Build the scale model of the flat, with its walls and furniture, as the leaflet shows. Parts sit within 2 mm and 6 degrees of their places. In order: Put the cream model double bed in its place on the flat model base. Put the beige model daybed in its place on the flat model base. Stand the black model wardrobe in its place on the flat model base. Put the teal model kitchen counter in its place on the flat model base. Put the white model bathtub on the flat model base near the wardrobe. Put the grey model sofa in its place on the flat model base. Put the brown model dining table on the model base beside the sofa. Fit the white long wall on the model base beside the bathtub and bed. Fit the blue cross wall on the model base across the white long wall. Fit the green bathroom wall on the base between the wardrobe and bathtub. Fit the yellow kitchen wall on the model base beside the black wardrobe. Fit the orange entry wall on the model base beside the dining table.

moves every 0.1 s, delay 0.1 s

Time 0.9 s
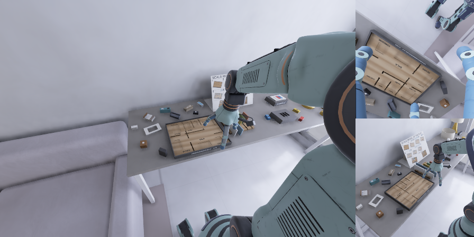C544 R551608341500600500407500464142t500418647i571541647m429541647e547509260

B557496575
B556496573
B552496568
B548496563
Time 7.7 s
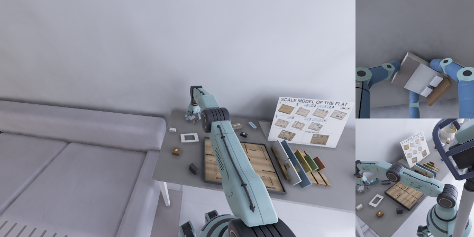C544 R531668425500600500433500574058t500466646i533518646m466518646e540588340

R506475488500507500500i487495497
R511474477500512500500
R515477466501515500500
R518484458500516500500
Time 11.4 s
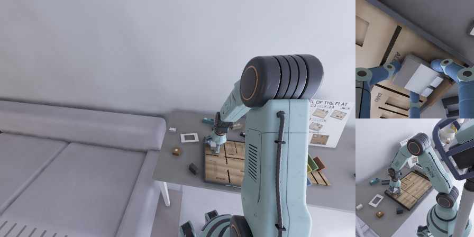C544 R560664357504600503513496599058t500466646i533520647m466519647e550529307

R501502501498500503500i486496496
R501502501
hold
Ri486496497m515497496
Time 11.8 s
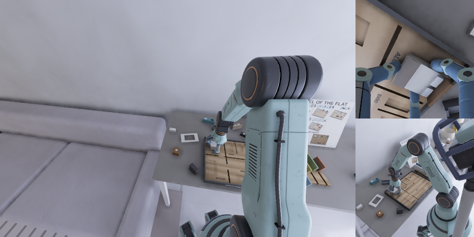C544 R560664357502600501513498599058t500466646i533519646m466519647e551529308

hold
Rt500503500i490497498m511497498
R501501500t500501500i496499500m504499500
Rt500499500i501501500m499500500
R500500500t500497500i503502500m497501500
Rt500495500i504503500m496503500
R500496500t500491500i506503500m495504500
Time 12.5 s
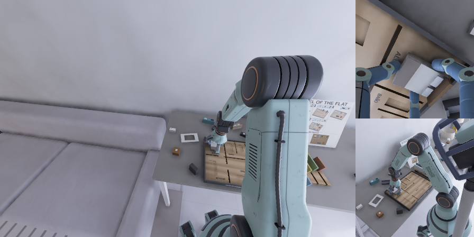C544 R560664357502600501513498599063t500464646i535521647m464520647e551529308

R500491500i503502500m498502500
R500487500i501500500
R501486500m501499500
R501491500
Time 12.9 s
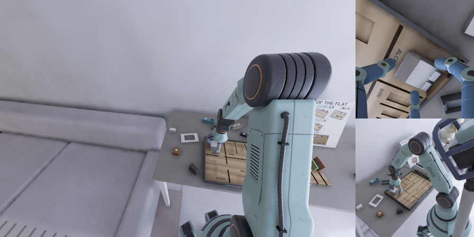C544 R560660357502600502513498599074t500456646i539523647m461523647e551527306

hold
hold
hold
R501491502
R505483505500499500500t500504500i495497499m505497499
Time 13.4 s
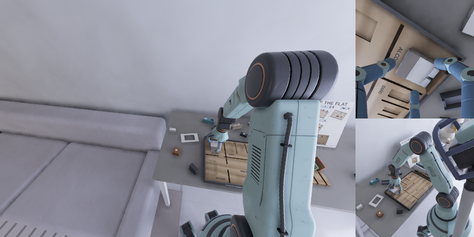C544 R561658357502600502513498599073t500456646i539522647m461522647e551526304

R514484515500497500500t500502501i497499500m503499500
R524488525500495500500t500503500i496498500m505498499
R531492533500494501500t500500501i500500501m499500500
R534496536499493501500t500499500i501500500m499500500
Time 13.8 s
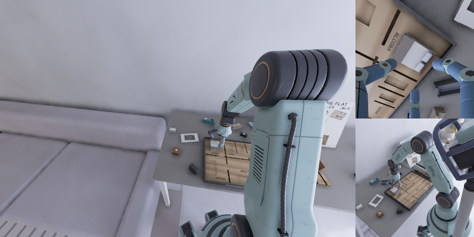C544 R566652364501600502509498600066t500459647i535521646m465521647e553526304

R535498537499492500500t500499500
R535499538500492499500
R535500537501493499500
R535500537501493500500
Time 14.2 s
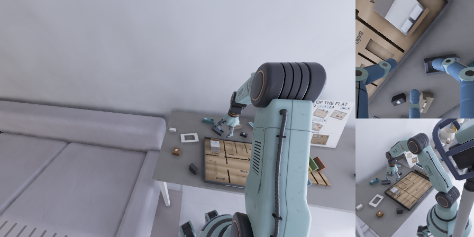C544 R581651380500600500498500600067t500458647i536521646m464521646e561535313

R535501537500493500500
R535502537500493500500
R534504537500493500500
R534506536500493500500
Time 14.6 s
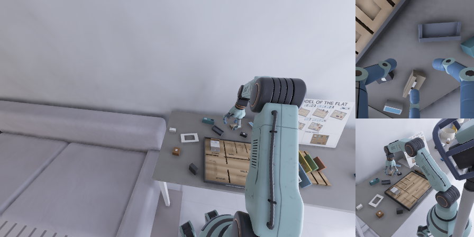C544 R597651396499600500487500599068t500458647i536521646m464521646e570549323

R530510533501494499500
R524514527501495499500
R514516517501496500500
R506515508
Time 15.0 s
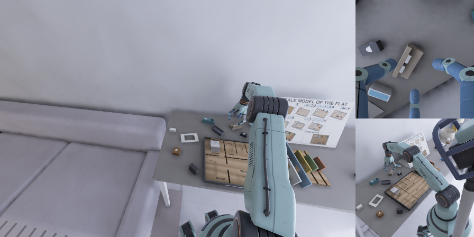C544 R609655410499600499477501597068t500458647i536521646m464521646e579570332

R502508503
hold
R500500500
hold
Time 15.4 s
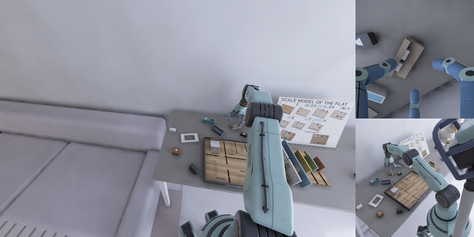C544 R611659412499600500476500597068t500458647i536521646m464521646e580576334

R500500500500501500500t500494500i505503500m495503500
R500497499500505500500
R500494499500510500500
R500493499500520500500
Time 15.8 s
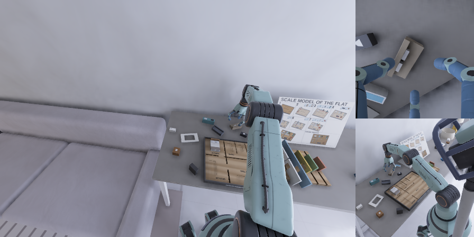C544 R611659412499600500479500598075t500454647i539523646m461522647e580575333

R500495499500529500500m499501500
R501497499500533500500
R501498498500534500500
R500498498500533500500
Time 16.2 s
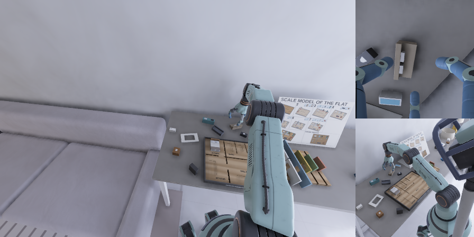C544 R611657412500600500519500598079t500452647i541523646m459524646e580573333

R500497497500533500500
R500497497500534500500
R501498497500534500500
R501499497500534500500
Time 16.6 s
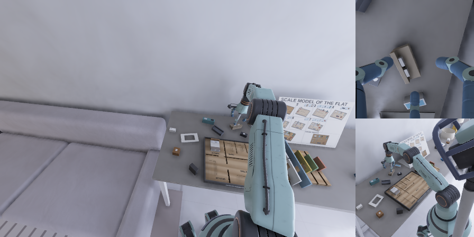C544 R611656410500600500564500577079t500452647i541523646m459524646e579571332

R501499497500534500500
R500499497500533500500
R500499497500534500500
R501499496500534500500
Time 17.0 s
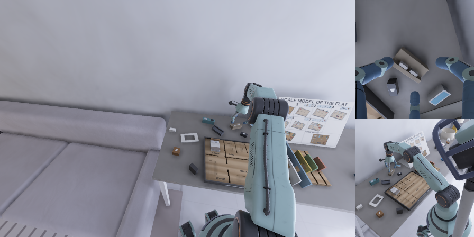C544 R612655409500600500594500535079t500452647i541523646m459524646e579569332

R501500496501533500500
R500501497501534500500
R500500497500534500500
R501500496500533501500
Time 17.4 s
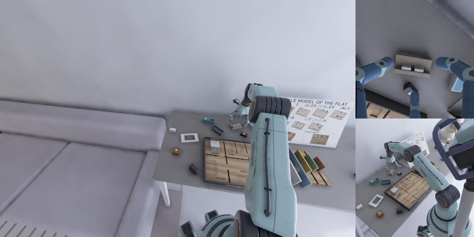C544 R612655408500600500599500483079t500452647i541523646m459524646e579567331

R501501496500534501500
R500501497500534500500
R500501497500533500500
R500502497500533500500
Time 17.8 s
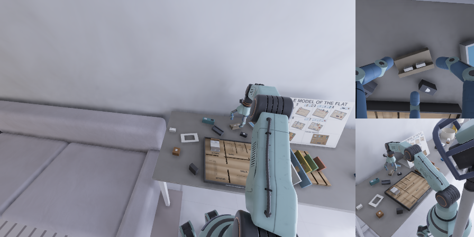C544 R612656406500600500578500437079t500452647i541523646m459524646e579565330

R501502498500533500500
R500503498500532500500
R500504498500528500500
R500507498500517500500
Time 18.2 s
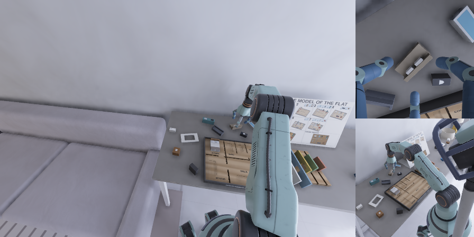C544 R612656405500600500538500408079t500452647i541523646m459524646e579565330

R500510499
R500507499
hold
R500500500
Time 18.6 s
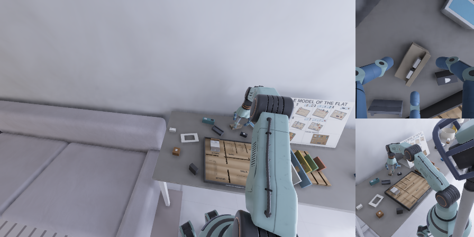C544 R612660404500600500524500403079t500452647i541523646m459524646e579565330

hold
R500502500t500505500i496498500m504497500
R499509499
R499517499t500505500i496498500m504497500
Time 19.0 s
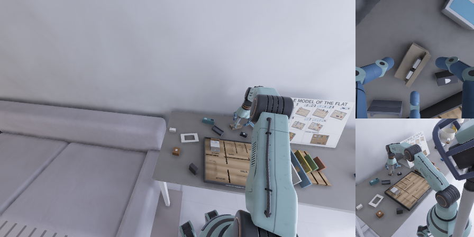C544 R612660404500600500524500403075t500455647i539523646m461523647e579565330

R499519500t500505500i496498500m504498500
R500516501t500505500i496498500m504498500
R500510500t500505500i496498500m504498500
Rt500505500i496497500m504498500
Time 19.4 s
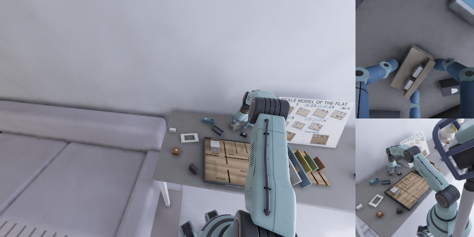C544 R612668404500600500524500403064t500461647i535520646m465520647e580569331

Rt500505500i496497500m504498500
Rt500505500i496497500m504498500
Rt500505500i496498500m504498500
Rt500500499i500501500m504497500
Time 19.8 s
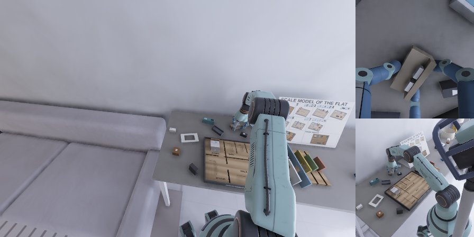C544 R612668404500600500524500403054t500466647i531518647m470518647e580569331

Ri501500500m504497500
Rt500501500i500499500m500499500
Rt500507499i495496499m503498499
Rt500510498i490494497m507495497
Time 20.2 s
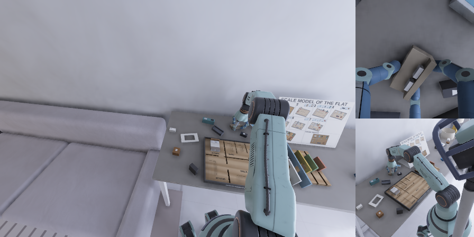C544 R612668404500600500524500403053t500465647i530518647m472517647e580569331

Rt500511497i488493496m510493496
Ri492493497
Rt500512496m506492497
Rt500511497i498493499m504492498
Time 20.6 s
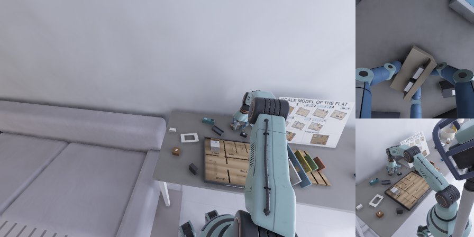C544 R612668404500600500524500403044t500467647i523516645m477516645e580569331

R500498500500499500500m503492498
R500491499500496500500t500510497i499493499m502492499
R499483498500492500500i500493499m501492499
R496478493500482500500t500509497
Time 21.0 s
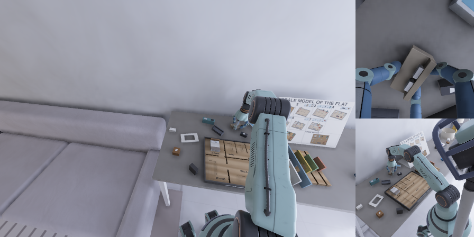C544 R612665404500600500528500404044t500467647i524516645m477516645e580568331

R493478487500473500500i501493499m500493499
R491482482500469500500
R489486479500467500500i496496498m504496498
R488490477500467500500t500510498
